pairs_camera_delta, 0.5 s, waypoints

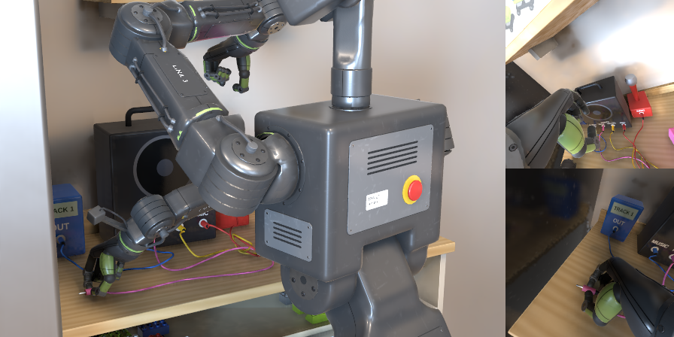R -315 247 1502, -33 94 3, -53 -21 82, 1, tips 18 34 107, 19 54 109, 7 45 62, -10 44 55, -23 43 50. L -52 -164 1618, -6 88 47, 75 35 -56, 13, tips 17 -27 106, 17 -67 108, 6 -44 74, -10 -40 66, -22 -39 60. Base. Camera 627, 0 -97 -25

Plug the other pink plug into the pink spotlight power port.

R: position x=+29 y=-61 z=+7 rotation rx=-10.1 ry=+9.7 rz=+3.2 grip=-1 thumb thumb_x=+2 thumb_y=+16 thumb_z=-10 index index_x=+3 index_y=-18 index_z=-13 middle middle_x=+0 middle_y=+0 middle_z=+1 ring ring_x=+0 ring_y=+0 ring_z=+0 little little_x=+1 little_y=+0 little_z=-1 | L: position x=+0 y=+0 z=+0 rotation rx=+0.1 ry=+0.3 rz=+0.1 grip=+1 thumb thumb_x=+0 thumb_y=+0 thumb_z=+0 index index_x=+0 index_y=+0 index_z=+0 middle middle_x=+0 middle_y=+0 middle_z=+0 ring ring_x=+0 ring_y=+0 ring_z=+0 little little_x=+1 little_y=+0 little_z=+0 | base forward=+0 left=+0 turn_left=+0.0
